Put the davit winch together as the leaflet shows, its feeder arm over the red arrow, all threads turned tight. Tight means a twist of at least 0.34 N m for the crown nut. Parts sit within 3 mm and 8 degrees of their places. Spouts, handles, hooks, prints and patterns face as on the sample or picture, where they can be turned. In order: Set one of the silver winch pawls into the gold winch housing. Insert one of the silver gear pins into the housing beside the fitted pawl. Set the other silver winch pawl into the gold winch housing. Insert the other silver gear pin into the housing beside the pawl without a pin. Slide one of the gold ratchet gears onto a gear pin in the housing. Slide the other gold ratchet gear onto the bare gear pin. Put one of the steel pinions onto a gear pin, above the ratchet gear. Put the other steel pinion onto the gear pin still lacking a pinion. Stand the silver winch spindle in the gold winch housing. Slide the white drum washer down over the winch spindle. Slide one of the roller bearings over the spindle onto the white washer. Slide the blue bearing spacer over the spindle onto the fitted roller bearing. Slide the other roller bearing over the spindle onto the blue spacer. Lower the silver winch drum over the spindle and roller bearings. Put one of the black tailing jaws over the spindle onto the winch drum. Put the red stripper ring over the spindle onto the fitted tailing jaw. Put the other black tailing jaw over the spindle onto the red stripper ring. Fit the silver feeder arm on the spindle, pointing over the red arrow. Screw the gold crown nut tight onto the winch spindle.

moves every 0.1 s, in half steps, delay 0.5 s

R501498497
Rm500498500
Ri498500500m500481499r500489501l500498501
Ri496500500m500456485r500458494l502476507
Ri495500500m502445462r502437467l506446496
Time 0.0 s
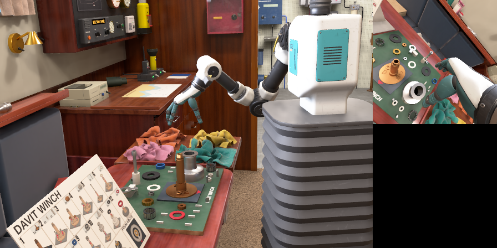C517 R491610612500600500400500496096t515488623i521606624m504606625r487607622l472604602e571604651

Rm502458456r503449447l507439468
Ri498500500m502482468r502476456l505461455
Rr501496479l501489465
Rm500499494l500501483
Rm500500496r500500498
Rr500501496l501500497 B501503500
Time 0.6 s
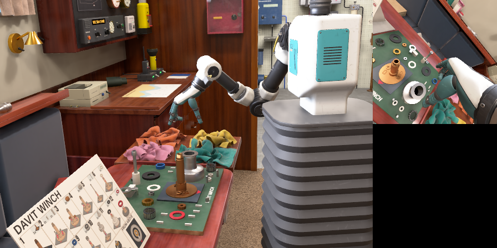C517 R491610612500600500400500496074t515488623i516605624m505548591r489543591l477550598e571604651

B503512501
Rr500500498 B507524503
Rr500500499 B510536504
B513546505
B515554506
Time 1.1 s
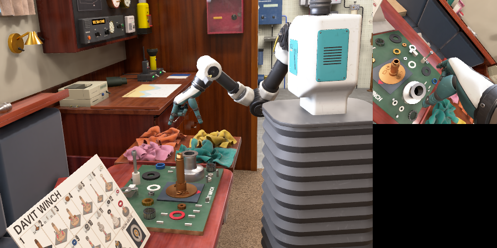C517 R491610612500600500400500496072t515488623i516605624m506544575r490540569l479539560e571604651

B516559507
B516561507
B516561506
B516559506
B515554506
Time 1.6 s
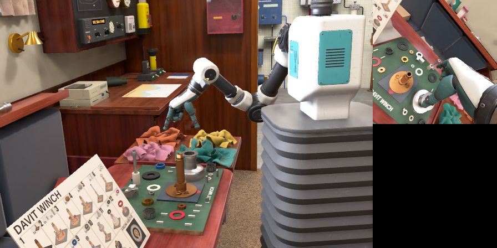C517 R486610588500600500400500495072t515488623i516605624m506544575r490540567l479539560e564605628

B513547506
B511538504
B508528503
B504516502
hold
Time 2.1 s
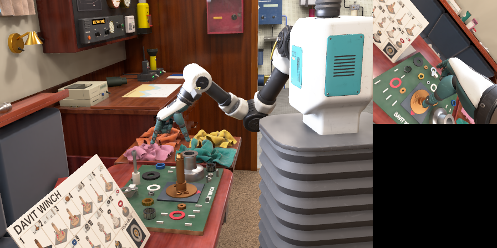C517 R477610550500600500400500492072t515488623i516605624m506544575r490540566l479539560e555604596

hold
hold
hold
hold
hold
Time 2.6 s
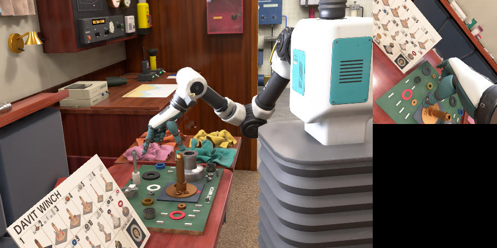C517 R475610538500600500400500491072t515488623i516605624m506544575r490540566l479539560e552604583

R500496496
hold
hold
R501498497
hold
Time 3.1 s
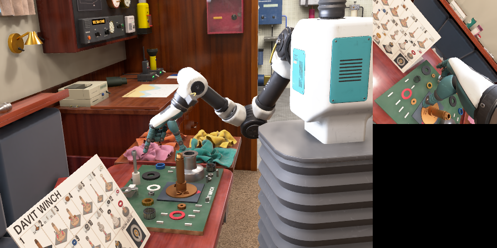C517 R475610539500600500400500491072t515488623i516605624m506544575r490540566l479539560e552604582

R503498492497498499500
R502498490496498500500
R504500488493496499500
R505500485491496499500
R507500480488496498500
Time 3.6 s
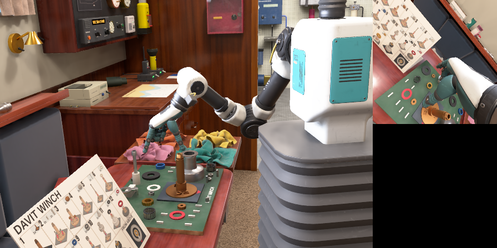C517 R475610539500600500400500491072t515488623i516605624m506544575r490540566l479539560e552604582

R508500477484496498500
R508498473481494497500
R510498472480492498500
R511498469477492497500
R513496469474494496500
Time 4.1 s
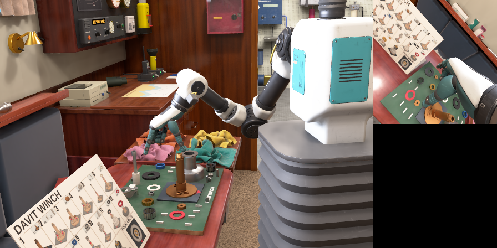C517 R476611536501600493401500488072t515488623i516605624m506544575r490540566l479539560e553604583

R514490466472496494500
R516488465469496493500
R516484465464496491500
R515480468461496490500
R513474469459498489500
